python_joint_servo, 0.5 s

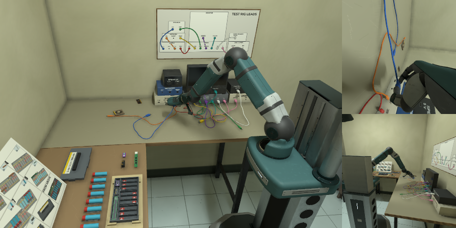R joints 56 43 103 -26 -62, 417 -575 899, -13 -76 -64, 98 -20 3, 5, tips 19 33 107, 19 59 108, 7 45 63. Torso joints 606. Base. Camera 598 764 1633, -10 -85 -51, -99 11 2
arm.servo_j([0.981, 0.748, 1.795, -0.451, -1.083])
arm.gripper.move(0.005)
arm.move_thumb(0.019, 0.033, 0.107)
arm.move_index(0.019, 0.059, 0.108)
arm.move_middle(0.007, 0.045, 0.063)
torso.move(0.606)
base.move(0.000, 0.000, 0.000)

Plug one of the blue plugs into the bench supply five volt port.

arm.servo_j([0.960, 0.816, 1.616, -0.292, -1.079])
arm.gripper.move(0.000)
arm.move_thumb(0.020, 0.050, 0.097)
arm.move_index(0.022, 0.043, 0.098)
